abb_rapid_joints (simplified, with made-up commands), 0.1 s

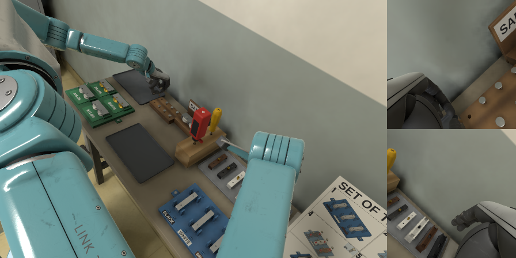R joints 118 100 -114 124 69 -57 29, 406 -441 263, 0 0 -100, 100 0 0, 96, tips 15 -12 123, 21 106 124, 4 106 125. L joints 50 26 -63 81 20 -62 55, 572 146 52, 0 0 -100, -100 0 0, 1, tips 18 -33 106, 19 -55 109, 7 -44 70. Torso joints 339. Base. Camera 42 -502 706, 56 44 -71, 73 -66 17
T_ROB_R: MoveAbsJ [118.2,100.5,-113.6,123.5,68.9,-57.3,28.6], v10, fine, tool0;
T_ROB_R: g_MoveTo 96.0;
T_ROB_R: Set_thumb [15.0,-12.0,123.1];
T_ROB_R: Set_index [21.2,105.6,124.3];
T_ROB_R: Set_middle [4.0,106.3,125.3];
T_ROB_L: MoveAbsJ [49.6,25.8,-62.8,81.4,19.6,-62.4,55.0], v10, fine, tool0;
T_ROB_L: g_MoveTo 1.4;
T_ROB_L: Set_thumb [17.7,-33.0,106.5];
T_ROB_L: Set_index [18.6,-54.9,108.6];
T_ROB_L: Set_middle [6.5,-43.7,70.4];
Set_torso [338.7];
Set_base [0.0,0.0,0.0];

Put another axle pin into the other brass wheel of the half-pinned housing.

T_ROB_R: MoveAbsJ [118.3,100.5,-113.5,123.6,69.0,-57.5,28.6], v10, fine, tool0;
T_ROB_L: MoveAbsJ [46.2,35.3,-62.3,92.2,20.9,-63.1,56.5], v500, fine, tool0;
T_ROB_L: g_MoveTo 0.3;
T_ROB_L: Set_thumb [17.6,-33.9,105.7];
T_ROB_L: Set_index [18.5,-53.2,107.7];
T_ROB_L: Set_middle [6.4,-43.5,71.0];
